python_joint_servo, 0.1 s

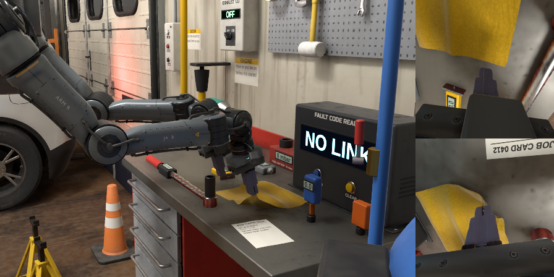R joints 34 -3 -7 63 -13 -82 -79, 665 -150 63, 27 5 -96, -95 -16 -27, 1. L joints 38 -5 -26 60 -24 -83 -30, 633 35 64, 26 5 -96, -95 -16 -27, 0. Torso joints 548. Base. Camera 180 -1297 493, 29 93 -22, 96 -29 0
right.servo_j([0.594, -0.055, -0.119, 1.107, -0.232, -1.426, -1.375])
right.gripper.move(0.001)
left.servo_j([0.659, -0.095, -0.456, 1.048, -0.425, -1.455, -0.527])
left.gripper.move(0.000)
torso.move(0.548)
base.move(0.000, 0.000, 0.000)

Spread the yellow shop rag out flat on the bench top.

right.servo_j([0.635, -0.053, -0.099, 1.025, -0.243, -1.443, -1.393])
right.gripper.move(0.000)
left.servo_j([0.690, -0.138, -0.397, 0.977, -0.430, -1.482, -0.542])
left.gripper.move(0.040)
